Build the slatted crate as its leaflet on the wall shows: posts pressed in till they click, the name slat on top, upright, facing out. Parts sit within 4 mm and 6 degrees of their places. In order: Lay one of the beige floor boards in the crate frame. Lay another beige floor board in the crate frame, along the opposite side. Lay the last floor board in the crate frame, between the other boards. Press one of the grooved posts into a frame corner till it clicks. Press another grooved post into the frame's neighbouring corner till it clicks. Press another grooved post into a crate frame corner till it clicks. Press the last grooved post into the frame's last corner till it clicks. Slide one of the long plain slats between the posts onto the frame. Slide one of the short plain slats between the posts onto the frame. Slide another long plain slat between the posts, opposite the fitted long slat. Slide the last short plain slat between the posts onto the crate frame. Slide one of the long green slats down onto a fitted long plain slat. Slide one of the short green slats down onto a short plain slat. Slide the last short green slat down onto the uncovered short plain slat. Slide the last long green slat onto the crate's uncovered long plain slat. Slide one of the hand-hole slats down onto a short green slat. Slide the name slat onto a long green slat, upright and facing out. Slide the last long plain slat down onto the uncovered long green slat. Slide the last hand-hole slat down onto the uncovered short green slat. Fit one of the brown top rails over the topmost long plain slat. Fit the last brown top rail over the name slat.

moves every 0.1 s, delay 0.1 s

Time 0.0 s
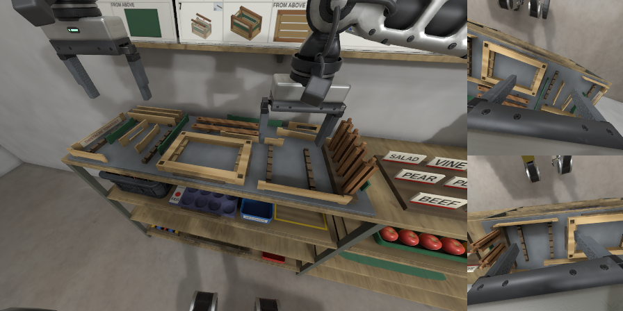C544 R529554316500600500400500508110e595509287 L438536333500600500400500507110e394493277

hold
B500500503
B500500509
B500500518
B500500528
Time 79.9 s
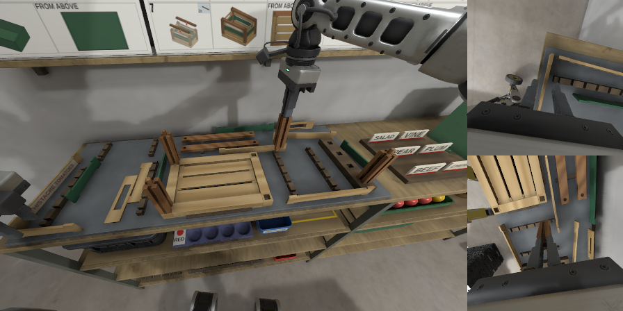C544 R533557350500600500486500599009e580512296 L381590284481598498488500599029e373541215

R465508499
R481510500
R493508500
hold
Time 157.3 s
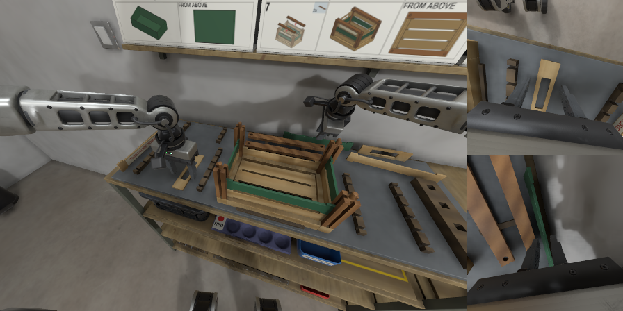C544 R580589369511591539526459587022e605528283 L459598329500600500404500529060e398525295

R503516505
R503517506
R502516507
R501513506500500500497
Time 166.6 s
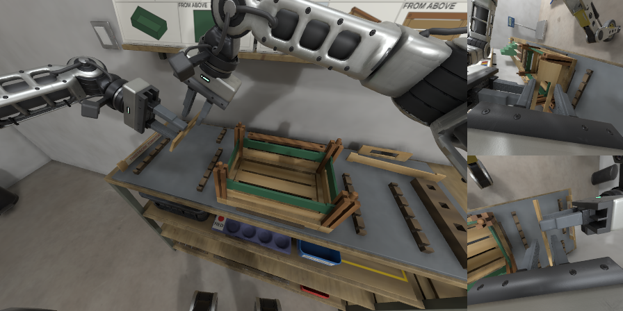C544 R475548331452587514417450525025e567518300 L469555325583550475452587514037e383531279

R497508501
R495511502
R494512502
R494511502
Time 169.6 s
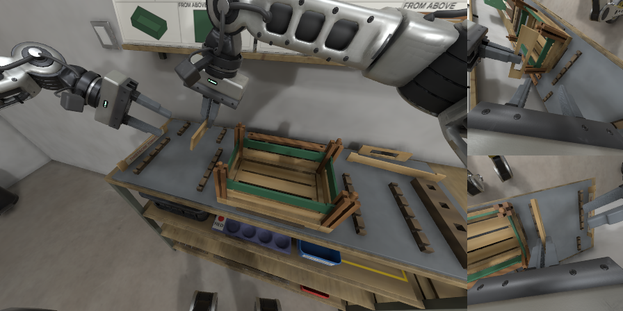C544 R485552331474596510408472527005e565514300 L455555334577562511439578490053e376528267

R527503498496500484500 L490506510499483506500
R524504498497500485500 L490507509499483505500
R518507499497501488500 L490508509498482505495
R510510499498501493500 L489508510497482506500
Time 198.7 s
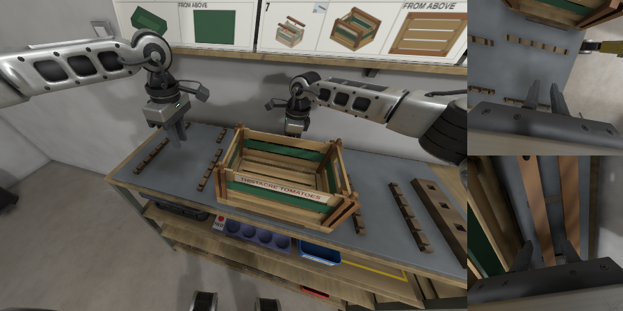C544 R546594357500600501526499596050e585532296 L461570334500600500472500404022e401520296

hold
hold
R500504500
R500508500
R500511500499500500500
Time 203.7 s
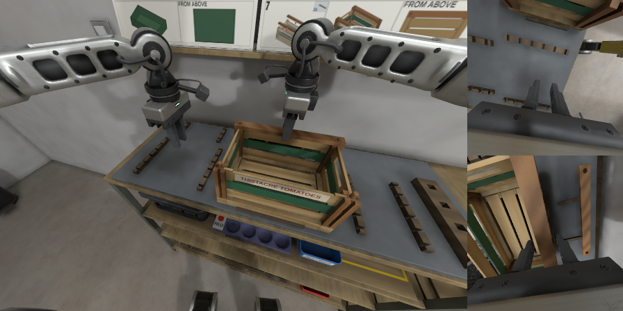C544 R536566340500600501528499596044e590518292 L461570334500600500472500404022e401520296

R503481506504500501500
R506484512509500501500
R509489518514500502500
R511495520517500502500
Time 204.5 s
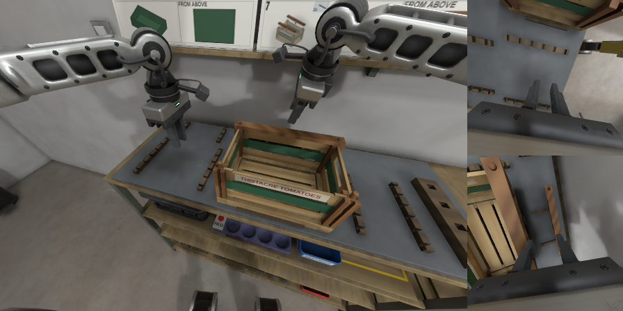C544 R542559352496594533529469591044e598517287 L461570334500600500472500404022e401520296

R514537529508498504500e508520497
R513541526504498505500e504520499
R511543520500498506503
R509541513495498508500
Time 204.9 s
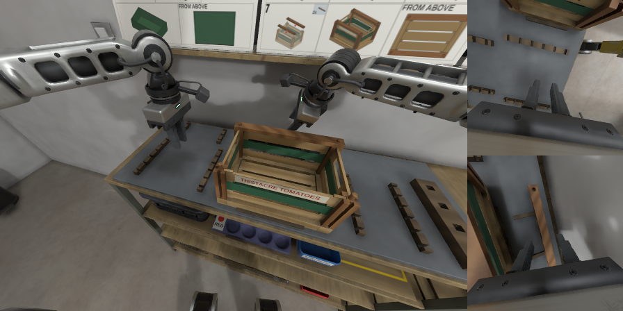C544 R548575364489589545528460587047e602526286 L461571334500600500472500404022e401520296

R507535508491498508500
R505527505488498508500
R504518505486498508500
R504509505485498507500
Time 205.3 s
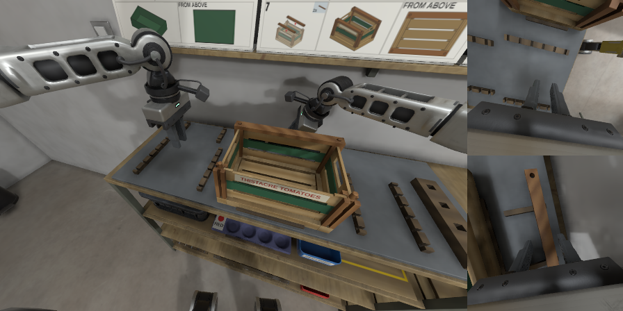C544 R551590368477592533529475592050e599535288 L461570334500600500472500404022e401520296

R503503504486498507500
R501500503490499505500
R500500502494499503500
R500500501497500501500
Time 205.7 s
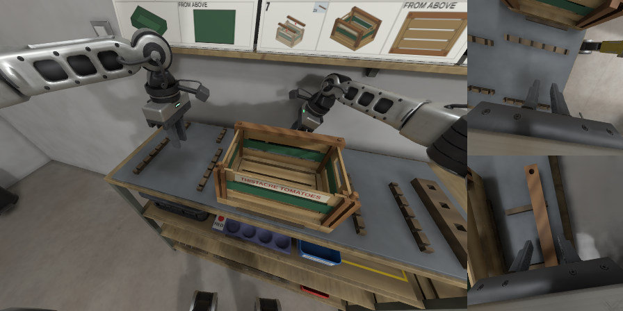C544 R553593370467593513528497596050e590537293 L461570334500600500472500404022e401520296

hold
R500500500500500500500
hold
hold
R498504501
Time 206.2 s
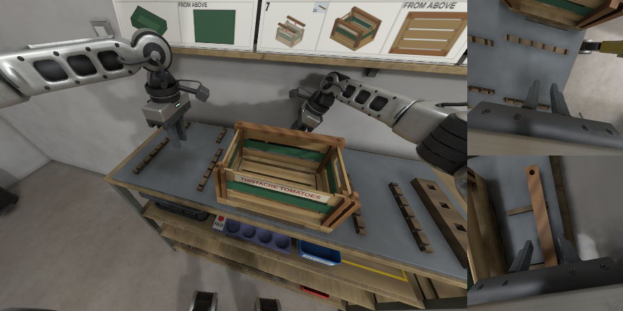C544 R553593370466593510528500596050e587537295 L461570334500600500472500404022e401520296

R496507502500501500500
R495511502
R495513502
R496512501
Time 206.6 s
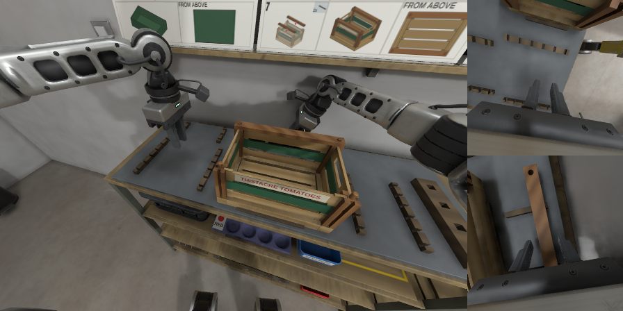C544 R551596371466593510528500596050e586539295 L461570334500600500472500404022e401520296

R496509501
hold
hold
R501500500500500500460
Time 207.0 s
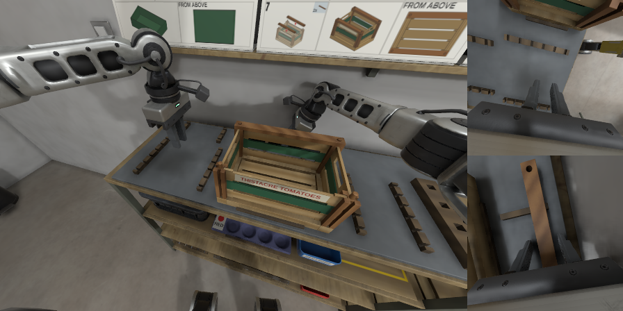C544 R549600371466593510528500596050e584541296 L461570334500600500472500404022e401520296

R500500500500500500460
R500500500500500500461
hold
R500499500
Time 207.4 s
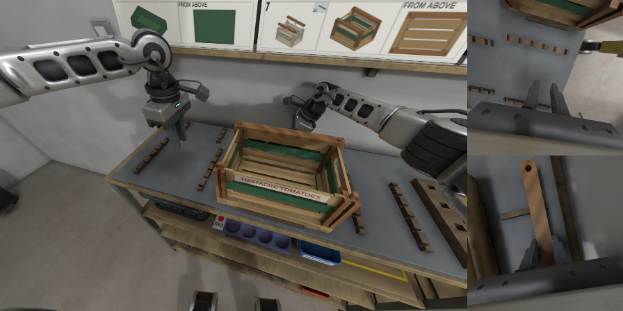C544 R550600371466593510528500596027e584541296 L461570334500600500472500404022e401520296

R500495500501500500500
R500490499504501499500
R500486497509502498500
R500484494513502498500
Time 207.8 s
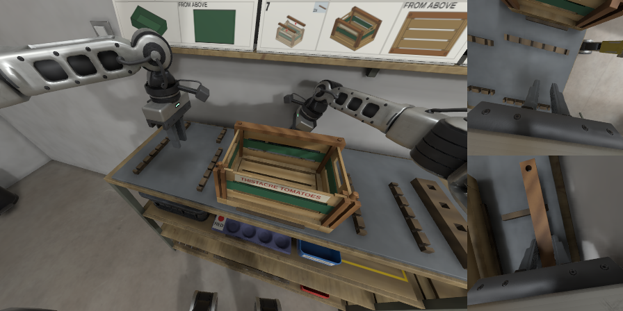C544 R550597371467593515529495595027e587540295 L461570334500600500472500404022e401520296

R499481493515502498500
R499478492516502497500
R498470490515501497500
R497462489512500497500
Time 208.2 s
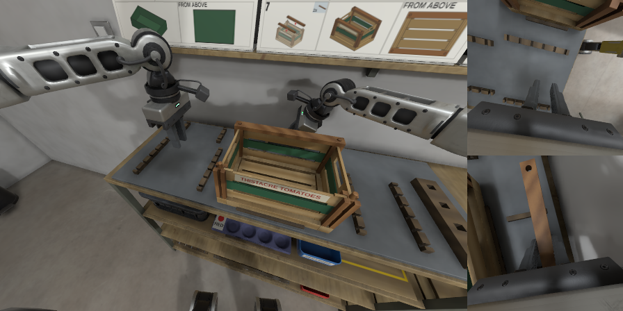C544 R549588368472588538532471590027e601536286 L461570334500600500472500404022e401520296

R496458486507500497500
R494458481503500498500e510478490
R492461474499499498500
R490465468496499499500
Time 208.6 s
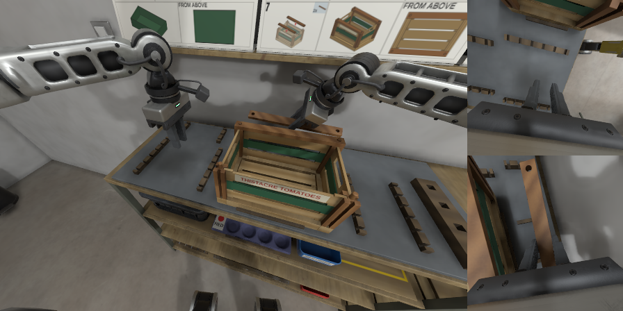C544 R547570360475585546531461587027e607528281 L461570334500600500472500404022e401520296

R488470464494499500500
R485475460492498501500
R483482455491498502500
R481489453491499502500
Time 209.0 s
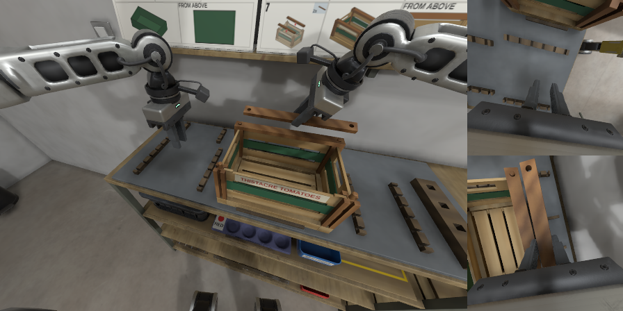C544 R541557344474589538529469591027e610521277 L461570334500600500472500404022e401520296

R480495452490499502500e503492495
R480500451489499503500
R479504450490499503500
R480508451490499503500
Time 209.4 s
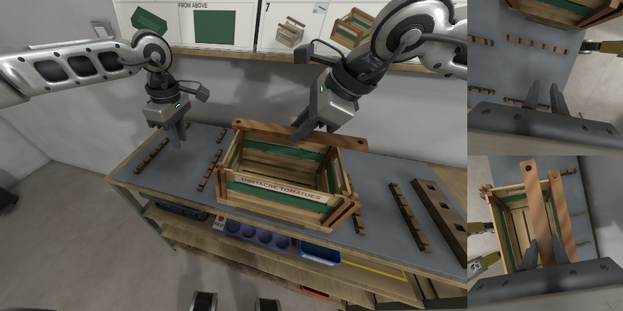C544 R533555322470592525529483594027e612518275 L461570334500600500472500404022e401520296

R481510453490500503500
R483511457491500503500
R488511469493499503500e499501500
R493510481495499502500
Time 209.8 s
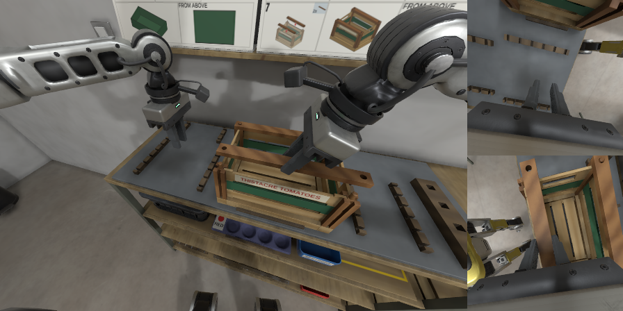C544 R525560302467593513529497596027e612519275 L461570334500600500472500404022e401520296

R497506492
R499504498
hold
hold
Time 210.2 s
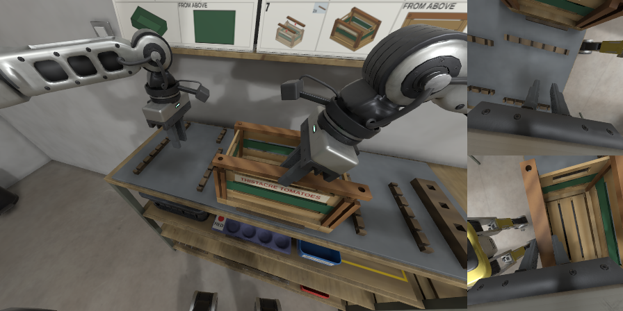C544 R524562299466593510528500596027e612519274 L461570334500600500472500404022e401520296

hold
R499502501
R498504501
R499505501
R500505500
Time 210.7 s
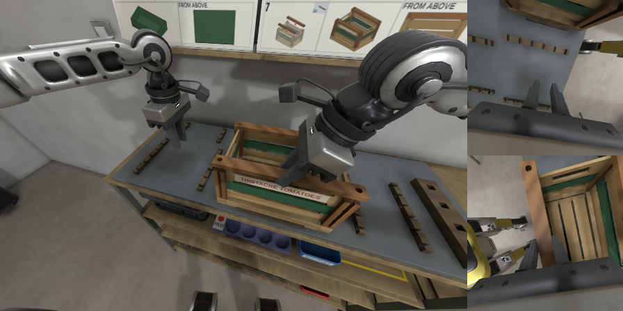C544 R524563300466593510528500596027e612519275 L461570334500600500472500404022e401520296

R500506500
R500506500
R500506500
R500505500501501500517
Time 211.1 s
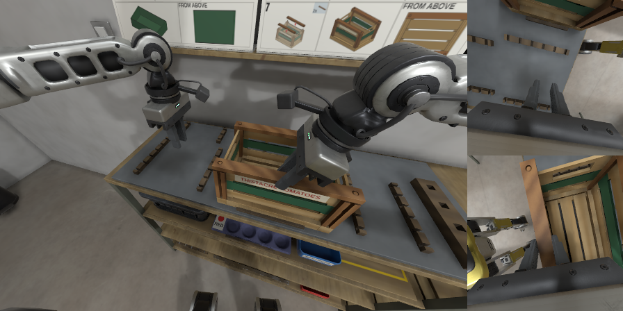C544 R524566300466593510528500596027e612521275 L461570334500600500472500404022e401520296

R500503500
R500501500500500500500
hold
R500499500
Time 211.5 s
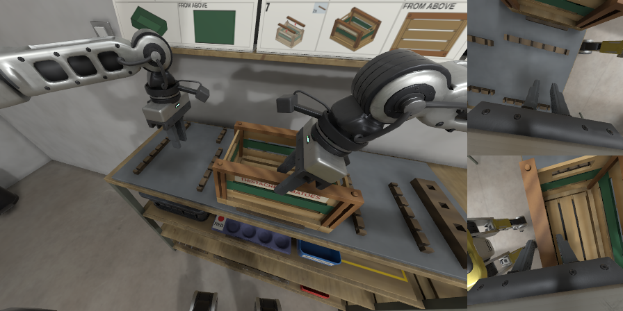C544 R524567300466593511529499596044e612521275 L461570334500600500472500404022e401520296

R500492499
R501484500
R503478499
R507476497
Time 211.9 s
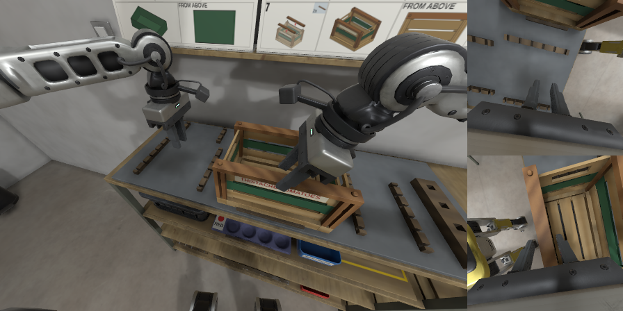C544 R524562299466593511529499596044e612520275 L461570334500600500472500404022e401520296

R519480492
R533485486500500500512
R542489481
R546491479500500500504
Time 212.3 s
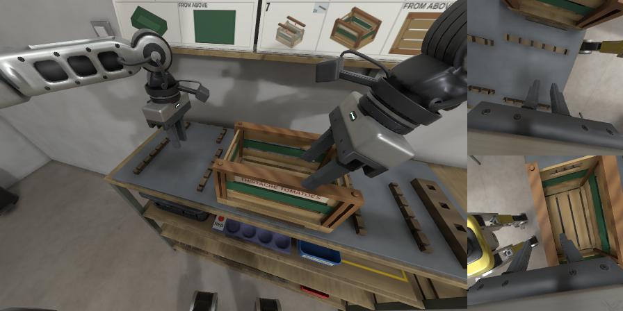C544 R535554295466593511529499596056e618518266 L461570334500600500472500404022e401520296

R547492479
R545493480499500499500
R534496484
R521498490
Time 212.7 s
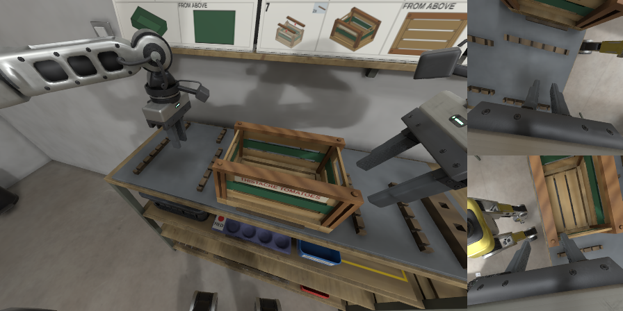C544 R554551286466593511530499596060e628524243 L461570334500600500472500404022e401520296

R510499496
hold
hold
R500500500
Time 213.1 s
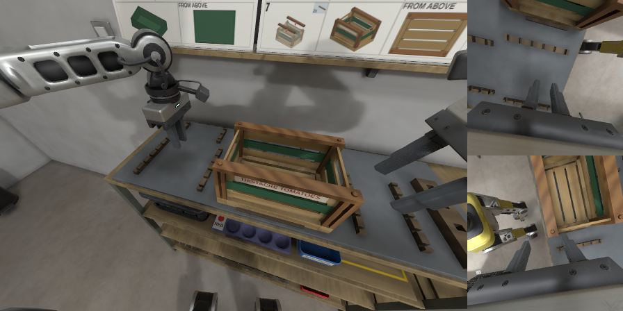C544 R558550284466593511529499596060e629525236 L461570334500600500472500404022e401520296

hold
hold
hold
hold
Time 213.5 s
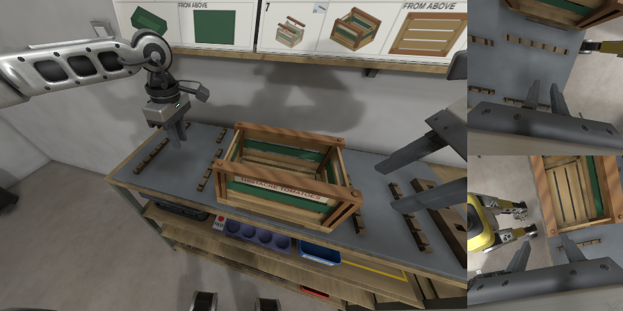C544 R558550284466593511529500596060e629525236 L461570334500600500472500404022e401520296

hold
hold
hold
hold
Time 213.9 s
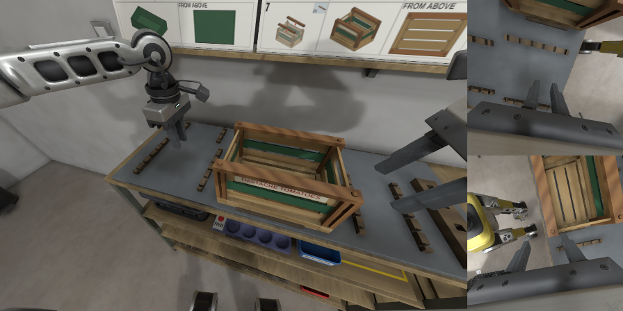C544 R558550284466593511529500596060e629525236 L461570334500600500472500404022e401520296

done
